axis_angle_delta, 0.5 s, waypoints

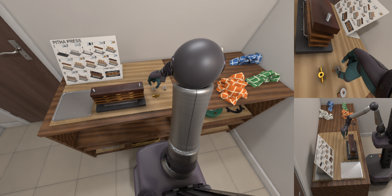R 520 4 60, 2 2 -100, 66 75 3, 18, tips 15 24 124, 15 71 126, 6 44 74, -10 40 66, -22 39 60. Base. Camera 16 141 599, 60 -11 -80, -17 -98 0

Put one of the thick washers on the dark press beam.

position: 0.0 -0.4 -2.3; rotation: -0.18 -0.14 0.97 0.9; gripper: 1.9; thumb: 0.0 -0.1 0.0; index: 0.0 0.0 -0.1; middle: 0.0 0.0 0.0; ring: 0.0 0.0 0.0; little: 0.0 0.0 0.0
base: 0.0 0.0 0.0
